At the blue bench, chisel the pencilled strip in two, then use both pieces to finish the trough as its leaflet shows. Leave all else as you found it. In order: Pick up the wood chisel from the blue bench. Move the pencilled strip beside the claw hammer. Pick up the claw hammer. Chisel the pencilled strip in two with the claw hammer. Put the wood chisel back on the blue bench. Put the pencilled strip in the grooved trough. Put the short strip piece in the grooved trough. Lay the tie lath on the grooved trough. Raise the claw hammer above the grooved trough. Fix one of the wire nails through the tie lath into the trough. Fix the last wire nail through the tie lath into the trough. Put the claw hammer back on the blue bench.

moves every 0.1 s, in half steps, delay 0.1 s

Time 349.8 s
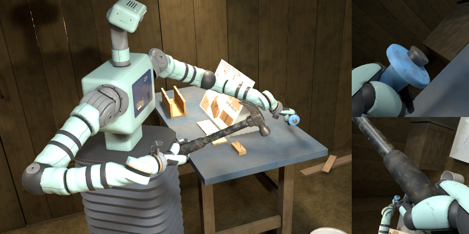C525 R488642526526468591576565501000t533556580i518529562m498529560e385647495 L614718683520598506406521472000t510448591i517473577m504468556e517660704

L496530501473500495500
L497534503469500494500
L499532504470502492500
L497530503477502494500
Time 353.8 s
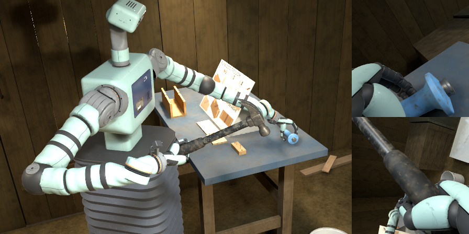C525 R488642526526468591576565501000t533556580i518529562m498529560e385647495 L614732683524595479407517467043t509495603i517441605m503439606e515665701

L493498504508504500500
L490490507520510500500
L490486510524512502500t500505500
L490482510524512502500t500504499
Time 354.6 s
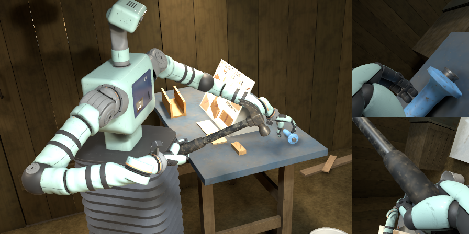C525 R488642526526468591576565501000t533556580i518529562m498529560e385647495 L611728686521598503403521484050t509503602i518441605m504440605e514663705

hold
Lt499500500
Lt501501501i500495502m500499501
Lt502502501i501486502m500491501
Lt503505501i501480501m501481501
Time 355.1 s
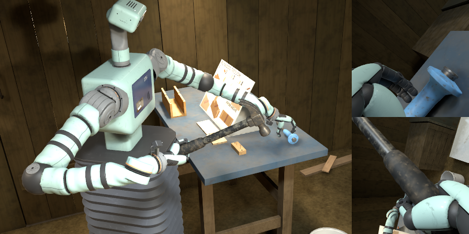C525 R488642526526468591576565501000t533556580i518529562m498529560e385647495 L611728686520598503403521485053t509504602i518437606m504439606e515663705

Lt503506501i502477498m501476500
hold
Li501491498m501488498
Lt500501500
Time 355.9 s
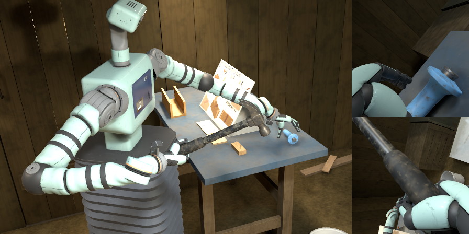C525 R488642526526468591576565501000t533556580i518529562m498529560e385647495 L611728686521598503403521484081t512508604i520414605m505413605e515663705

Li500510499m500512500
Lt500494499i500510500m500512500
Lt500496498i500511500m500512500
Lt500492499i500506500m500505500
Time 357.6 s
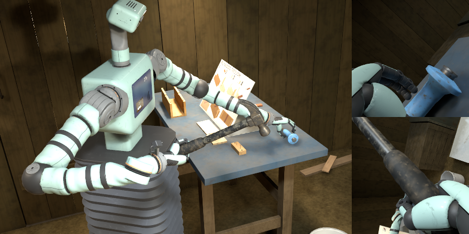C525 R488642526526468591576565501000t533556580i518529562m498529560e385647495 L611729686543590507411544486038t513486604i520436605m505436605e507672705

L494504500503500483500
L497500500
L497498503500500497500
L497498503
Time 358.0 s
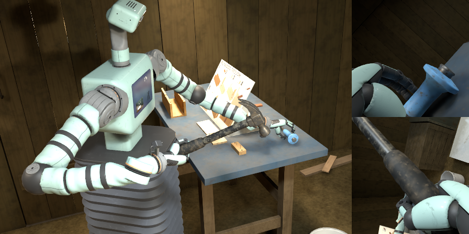C525 R488642526526468591576565501000t533556580i518529562m498529560e385647495 L611730686555583509418555487038t513486604i520435605m505435605e504676702

hold
Lt500497500i500503500m500503500
Lt500495500i500508500m500505500
Li500505500m500505500
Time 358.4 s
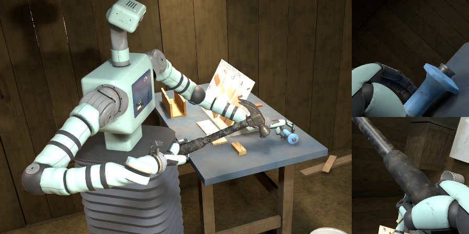C525 R488642526526468591576565501000t533556580i518529562m498529560e385647495 L611730686555583509418556487035t513484604i520437605m505437605e504677702

Lt500496500i500505500m500505500
Lt500496500i500501500m500505500
Lt500496500i499500500m500504500
Lt500498500i500501500m500501500
Lt500495499i500504499m500503499
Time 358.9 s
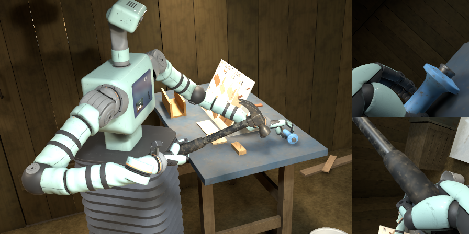C525 R488642526526468591576565501000t533556580i518529562m498529560e385647495 L611730686555583509418556487024t513479605i520441605m505443606e504677702

Lt501490497i500507498m500506497
Lt501485496i499509498m500508497
Lt501486496
Lt501485496m499508498
Li499508498
hold
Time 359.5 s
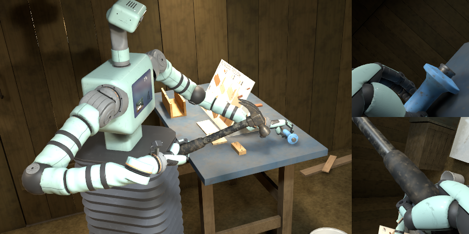C525 R488642526526468591576565501000t533556580i518529562m498529560e385647495 L611730686555583509418556487021t513477604i520443605m505444605e504677702

Lm500508497
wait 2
L500494503498500513500
L501490501497500525500
L503490503494500531500
L503492503494500531500
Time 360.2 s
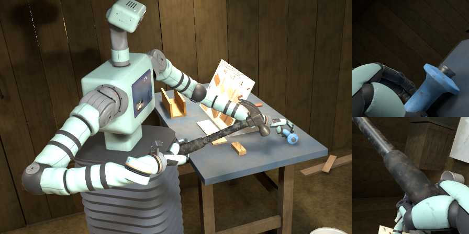C525 R488642526526468591576565501000t533556580i518529562m498529560e385647495 L611730686547588508413548486021t513477604i520444605m506444605e506674704

L501494501494500531500t501487496i499507498m499507497
L500494503494500531500
L501494504495500532500m500506498
L503496503495500532500t501486496m500506498
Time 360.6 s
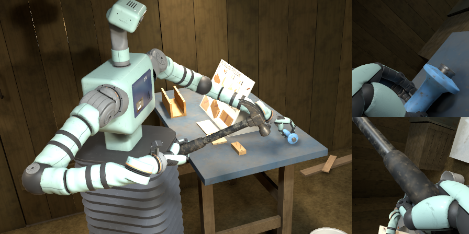C525 R488642526526468591576565501000t533556580i518529562m498529560e385647495 L611730686526597504405526485021t513478604i520444605m505444605e513665705

L503496503492500532500t501485496m500507498
L503494503492500532500
L503494503494500531500
L503496500495500530500
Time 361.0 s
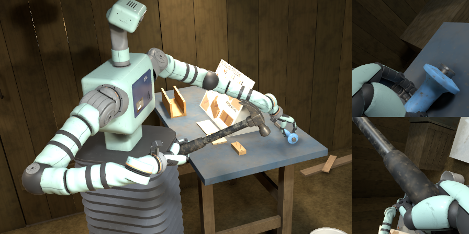C525 R488642526526468591576565501000t533556580i518529562m498529560e385647495 L611730686501600500401501485021t513478604i520444605m505444605e520659699

L501498499497500523500
L496502499498500516500
hold
hold
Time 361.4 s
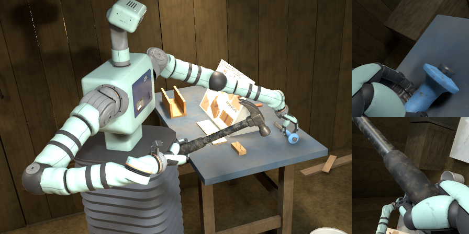C525 R488642526526468591576565501000t533556580i518529562m498529560e385647495 L612730686484599497402484485021t513478604i520444605m505444605e528654683

hold
hold
Lt501492498i500504499m500504499
Lt499500500i500501500m500501500
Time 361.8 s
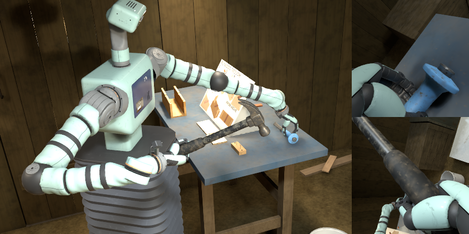C525 R488642526526468591576565501000t533556580i518529562m498529560e385647495 L611730686483599497403483485021t513478604i520444605m505444605e528654681

Lt500501500i500499500m500499500
Lt500501500i500498500m500498500
Lt500501500i500497500m500497500
Lt500502500i500497500m500497500
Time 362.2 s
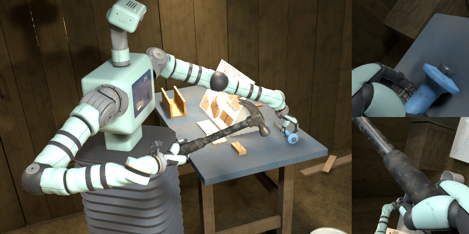C525 R488642526526468591576565501000t533556580i518529562m498529560e385647495 L611730686483599498403483485025t513480604i520443605m505443605e528654681

Lt500506500i500494500m500493500
hold
L496496501
hold
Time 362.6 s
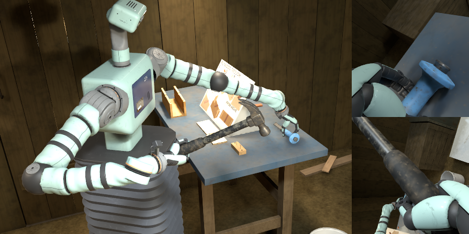C525 R488642526526468591576565501000t533556580i518529562m498529560e385647495 L611730686483599498403483485035t513484604i520437605m505437605e528654681

hold
hold
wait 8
L497494503e504494487
hold
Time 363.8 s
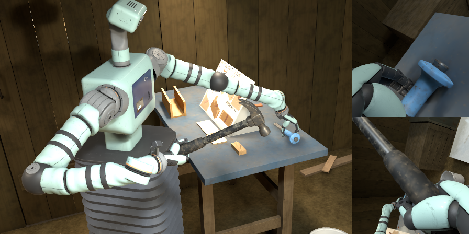C525 R488642526526468591576565501000t533556580i518529562m498529560e385647495 L611731686483599498403483485038t513486604i520436605m505435605e528654681

hold
hold
L499494504502500487500
L494494503503500477500
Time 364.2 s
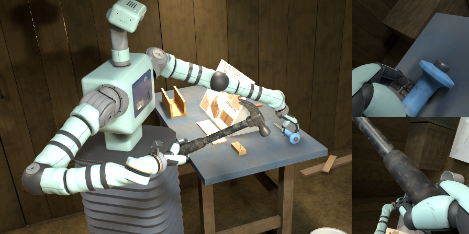C525 R488642526526468591576565501000t533556580i518529562m498529560e385647495 L612730686485599498402485485038t513486604i520436605m505435605e529654680

L486498503502500473500
L487500501503500469500
L490500498505500468500
L492498497503502469500
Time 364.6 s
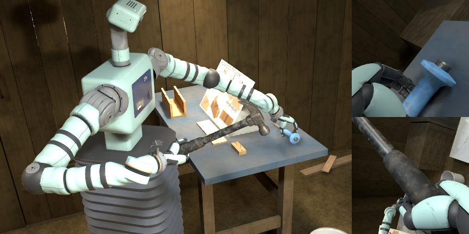C525 R488641527526468591576565501000t533556580i518529562m498529560e385647495 L611730686506600502401506484038t513486604i520436605m505435605e521657700

L493498498503502466500
L494498500503500466500
L494498500503500466500
L493500501506500466500
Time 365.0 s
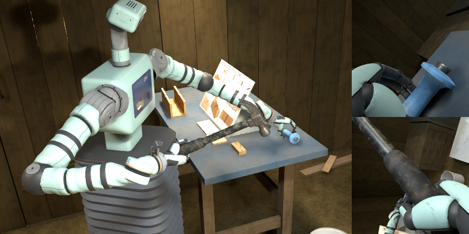C525 R488642526526468591576565501000t533556580i518529562m498529560e385647495 L611730686530595504406531485038t513486604i520435605m505435605e514663706

L493500501506500466500
L494500503505500465500
L494500503505500473500
L496500501503498486500
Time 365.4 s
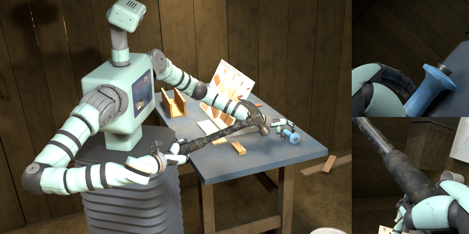C525 R488642526526468591576565501000t533556580i518529562m498529560e385647495 L611730686552585507416553487038t513486604i520436605m505435605e506673704

hold
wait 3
L499500504
hold
hold
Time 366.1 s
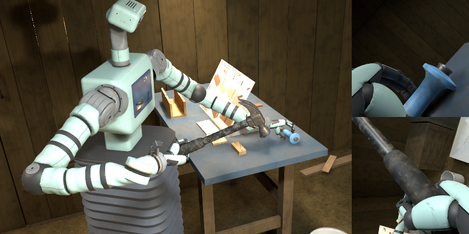C525 R488642526526468591576565501000t533556580i518529562m498529560e385647495 L611730686555583509418556487037t513485604i520436605m505435605e505675703

L504498501499500504500t499504500i500497500m500498500
L508494503498500510500t499511500i500492500m500492500
L511492506498500510500t500513500i500492500m500492500
L510492504498502510500t500512500
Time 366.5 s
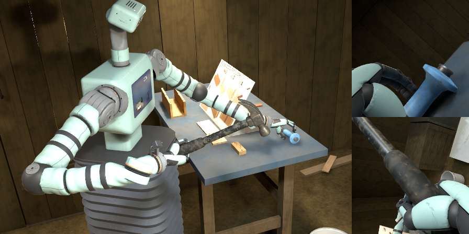C525 R488642526526468591576565501000t533556580i518529562m498529560e385647495 L612730686552585508416552487046t513489604i520431605m506431605e506674703

L510488504497500514500t500510499
L508480506497500520500t500507499
L504466504495500521500t500501500e529450522
L497456500495500521500t500496500
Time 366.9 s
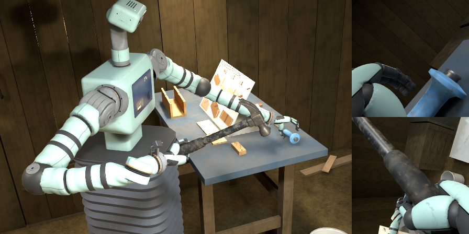C525 R488642526526468591576565501000t533556580i518529562m498529560e385647495 L614727686541591506410542486060t513500604i520427605m506427605e511668704

L483444500498500516500t500495501
L469432497500500508500
L462426495499500504500
L463432497499500504500t500499500
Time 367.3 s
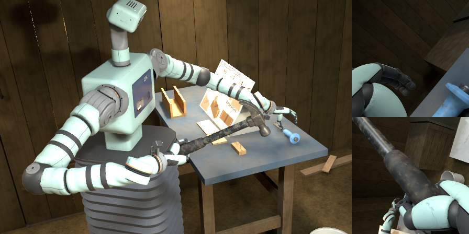C525 R488642526526468591576565501000t533556580i518529562m498529560e385647495 L610715686532595505407533485056t513495605i520427605m506427605e512658713

L477458500
L493484501
hold
hold
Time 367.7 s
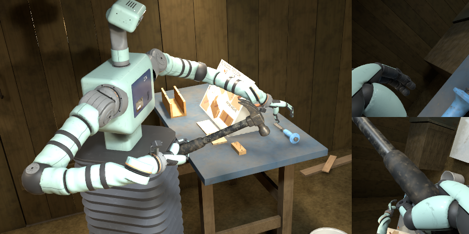C525 R488642526526468591576565501000t533556580i518529562m498529560e385647495 L606708685531595505406531485055t513495605i520427605m506427605e510654719

L507526504500498492500t500498500i500504500m500503500
L515556507503496483500t500496500i500506500m500505500
L521568507503496480500t500495500m500505500e499556456
L520568506503496480500t500496500i500504500m500505500e499554450
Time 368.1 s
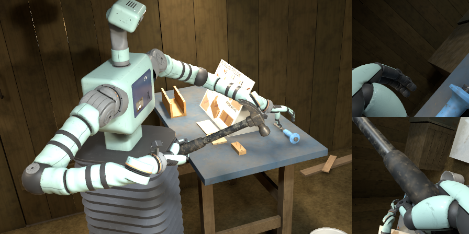C525 R488642526526468591576565501000t533556580i518529562m498529560e385647495 L609716686538592507409538484049t513492605i520432605m505430605e509659715

L513556504503498483500t500496500e498546455
L504542504503498486500t500494499i500504500m500503499e495536463
L499532504502498487500t500499500i500501500m500501500
L496526501502500490500t500495500i500503500m500503500
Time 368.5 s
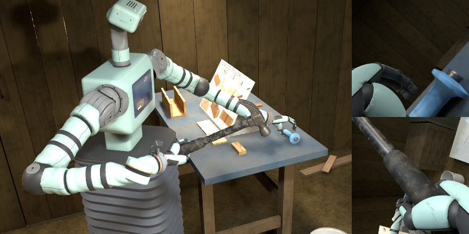C525 R488642526526468591576565501000t533556580i518529562m498529560e385647495 L612727687548587509414548483039t513487604i520435605m505435605e509669706

L496514501t500501500i500499500m500499500
Lm500499500
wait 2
Lt499499500i500502500m500503500
Lt500493500i500508500m500508500
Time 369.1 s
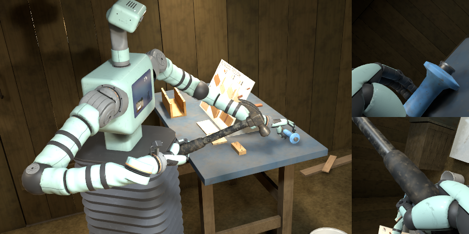C525 R488642526526468591576565501000t533556580i518529562m498529560e385647495 L612730687550586510416551484038t513485604i520435605m505434605e508672703

Lt500499500i500501500m500501500
Lt500494500i500502500m500502500
L499496501t501488498i499505499m500505499
Lt500497500i500505500m500505500
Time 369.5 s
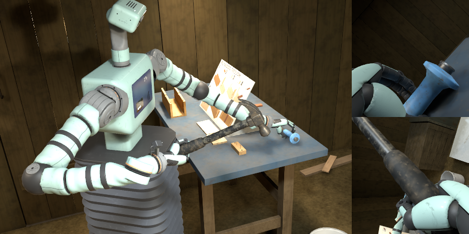C525 R488642526526468591576565501000t533556580i518529562m498529560e385647495 L612730687550586510416551484031t513482604i520438605m505438605e508672703

Lm500505500
Lt499500500i500499500m499500500
Lt501492498i500502499m500502499
Lt501485496i499505499m500504498
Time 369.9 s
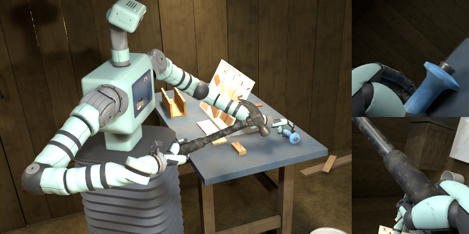C525 R488642526526468591576565501000t533556580i518529562m498529560e385647495 L612730687550586510416551484024t513479604i520441605m505442605e508672703

Lt502485496i499507499m500506498
Lt501486496i499508499m500507498
Li499508498
hold
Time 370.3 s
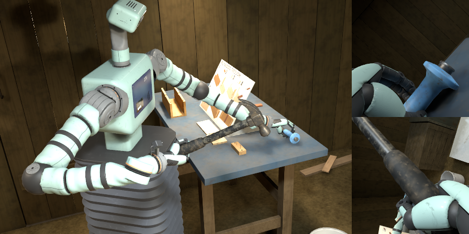C525 R488642526526468591576565501000t533556580i518529562m498529560e385647495 L612730687550586510416551484021t513476604i520442605m505443605e508672703

Lt501486496
hold
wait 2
L500494503497500511500
L501490501495500524500
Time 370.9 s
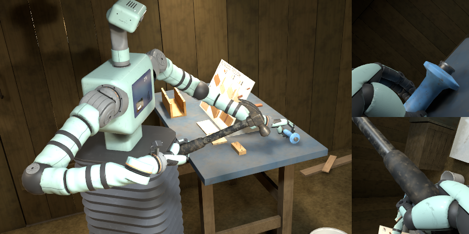C525 R488642526526468591576565501000t533556580i518529562m498529560e385647495 L612730687549587509415550483021t513476604i520442605m506443605e508672703

L501490501495500530500
L503492503494500531500
L501494504492500532500
L501494504492500532500
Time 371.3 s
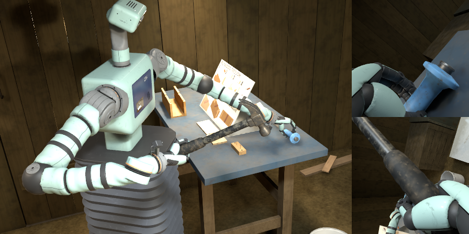C525 R488642526526468591576565501000t533556580i518529562m498529560e385647495 L612730687529596506406530482021t513476604i520442605m506443605e513665704

L501494501494500531500
L501494501494500531500
L503494503494500531500
L503494503492500530500
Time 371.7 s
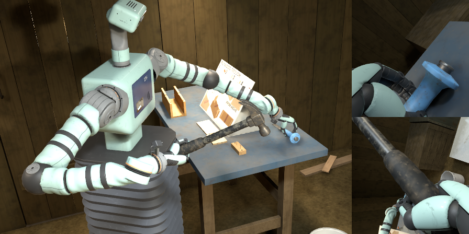C525 R488642526526468591576565501000t533556580i518529562m498529560e385647495 L613730687506600501402506481021t513476604i520442605m506443605e520658700

L500498500495500521500
L499500499497500511500
L497500500
hold
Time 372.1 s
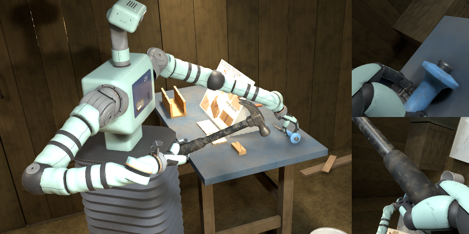C525 R488642526526468591576565501000t533556580i518529562m498529560e385647495 L613730687492600498402492481021t513476604i520442605m506443605e525656691

L496500501
hold
Lt501489497i500505499m499505498
Lt500496499i500502499m500502499
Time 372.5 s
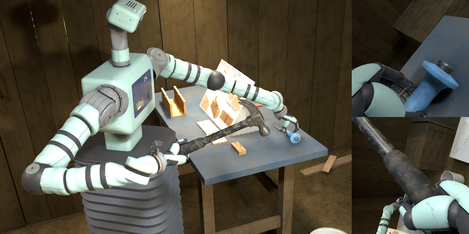C525 R488642526526468591576565501000t533556580i518529562m498529560e385647495 L613730687492600498402492481021t513476604i520442605m506443605e525656690

Lt500501500i500499500m500499500
Lt500501500i500499500m500499500
Lt500501500i500498500m500498500
Lt500502500i500497500m500497500
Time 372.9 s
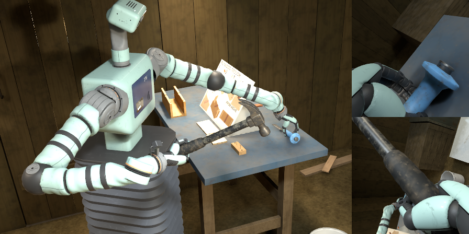C525 R488642526526468591576565501000t533556580i518529562m498529560e385647495 L613731687492600498402492481025t513478604i520441605m505442605e525656690

Lt500507500i500494500m500494500
Lt500512500i500492500m500492500
Lt500509500i500494500
Lm500496500
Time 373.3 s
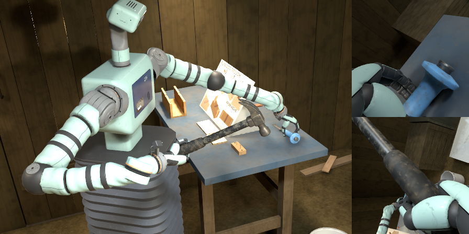C525 R488642526526468591576565501000t533556580i518529562m498529560e385647495 L613731687492600498402492481040t513486604i520434605m505435605e525656690

hold
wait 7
L496496501
hold
L496496501
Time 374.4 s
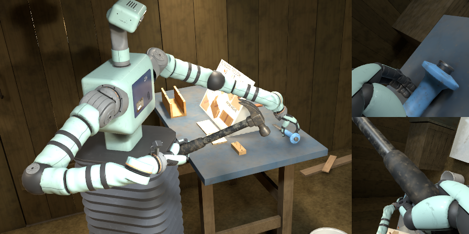C525 R488642526526468591576565501000t533556580i518529562m498529560e385647495 L613731687492600498402492481045t513489604i520432605m505432605e525656690

hold
hold
L496452501t500505500i500495500m500494500
L496414499500500503500t500511500i500489500m500489500
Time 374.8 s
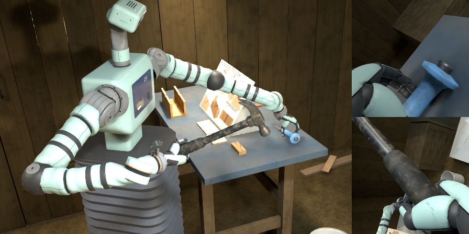C525 R488642526526468591576565501000t533556580i518529562m498529560e385647495 L612731687492600498402492481045t513489604i520432605m505432605e525656691

L486424486500504511500t500516500i500484500m500484500e502460537
L478454466497510520500t500516499i500487500m500484500e511472503
L470480451497512528500i500493500
L464492440495514532500i500496500m500495500
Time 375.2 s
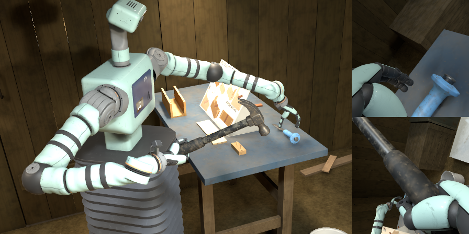C525 R488641527526468591576565501000t533556580i518529562m498529560e385647495 L610717683485599498402485484076t512505604i520416605m506416605e525649700

L457496436494514534500i500497500
L450494434491514534500
L439488434487512532500
L430484437481510529500
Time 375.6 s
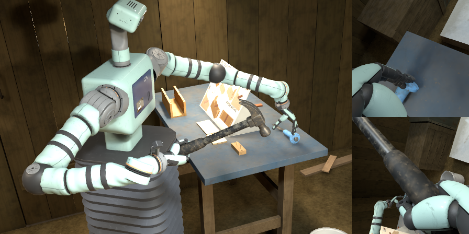C525 R488642526526468591576565501000t533556580i518529562m498529560e385647495 L600716669461592497408461495081t512510603i520412605m506411605e528649693

L423478444476508524500
L416472453474506517500
L411468469470504504500
L410468485468502492500
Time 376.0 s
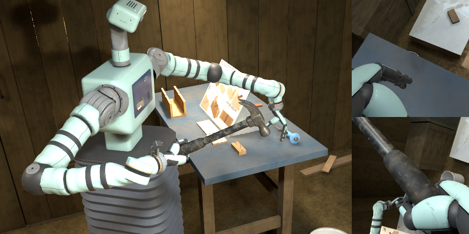C525 R488642526526468591576565501000t533556580i518529562m498529560e385647495 L583712656446583487416447508081t512510603i520413605m506411605e524650701

L417470500468500484500e432490597
L423474510469500480500
L433478515472500477500
L440484519475500474500
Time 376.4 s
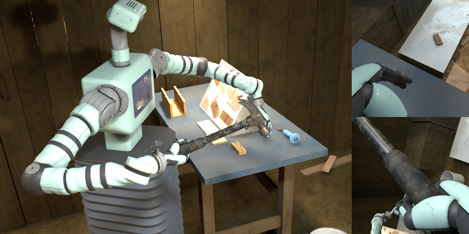C525 R488642527526468591576565501000t533556580i518529562m498529560e385647495 L566706654456584469410460520081t512510603i520413605m506411605e510648722

L443488522478498471500
L446490522478498469500
L447492523478500469500
L452494522482500470500
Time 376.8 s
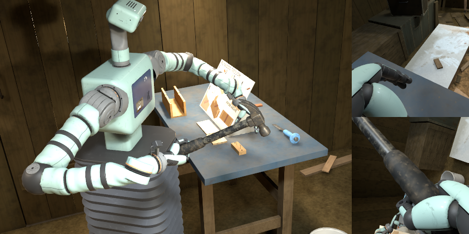C525 R488642526526468591576565501000t533556580i518529562m498529560e385647494 L555704658475585455404484524081t512510603i520413605m506411605e493645735

L469496514489500480500
hold
hold
hold
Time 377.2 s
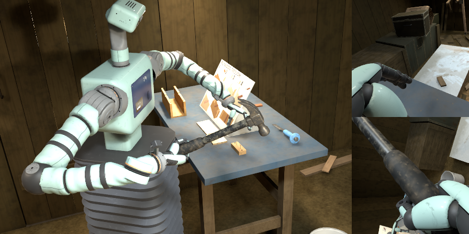C525 R488641527526468591576565501000t533556580i518529562m498529560e385647494 L549703661487584447403501524081t512510603i520413605m506411605e483644740

hold
hold
B500500503
B498499513
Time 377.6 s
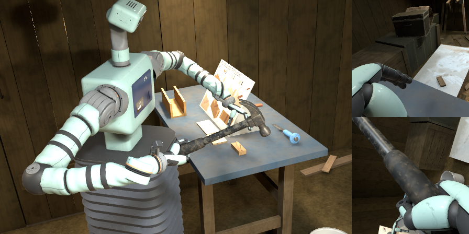C525 R488642526526468591576565501000t533556580i518529562m498529560e385647494 L549704661487584447403500524081t512510603i520413605m506411605e483644740

B497498526
B495497540
B494495551
B493494560
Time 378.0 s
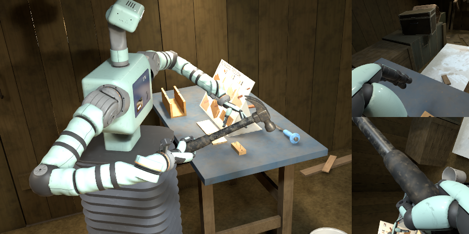C525 R494642531519468593576565507000t533556580i518529562m498529560e393647491 L544704669491584446401500517081t512510603i520413605m506411605e472644743

B492494568
B492494572
R497494503496500493500 B492494573
B492494571
